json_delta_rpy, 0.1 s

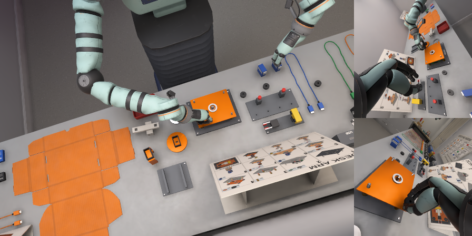R 490 -14 84, -3 0 -100, 26 97 -1, 18, tips 13 21 104, 18 51 106, 4 53 105. L 422 294 246, 1 0 -100, -55 84 -1, 17, tips 12 -25 104, 20 -54 106, 5 -54 106. Base. Camera 854 -46 1124, -36 -5 -93, 26 95 -15

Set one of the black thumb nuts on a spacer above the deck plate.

{"right": {"position": {"x": 0.1, "y": -0.5, "z": -1.6}, "grip": 0.04}}
